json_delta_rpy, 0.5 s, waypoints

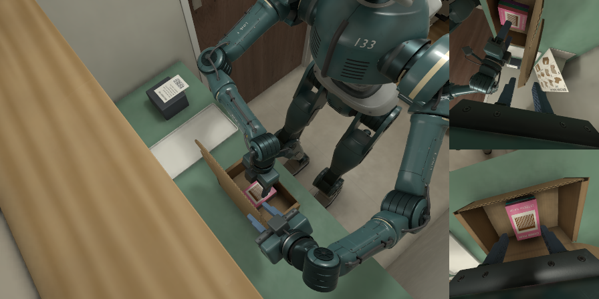R 458 50 105, 18 3 -98, 6 100 4, 66. L 547 161 306, -4 -82 -57, 100 -5 1, 35. Base. Camera 676 308 1060, -21 -39 -90, -76 64 -10

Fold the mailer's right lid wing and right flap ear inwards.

{"right": {"position": {"x": -25.9, "y": -94.4, "z": 35.3}, "rotation": {"roll": 21.4, "pitch": -1.9, "yaw": -0.8}, "grip": 0.54}, "left": {"position": {"x": -1.9, "y": -29.4, "z": -20.1}, "rotation": {"roll": 0.0, "pitch": 0.5, "yaw": 0.0}, "grip": 0.00}, "base": {"forward": -0.1, "left": 0.0, "turn_left": 0.0}}
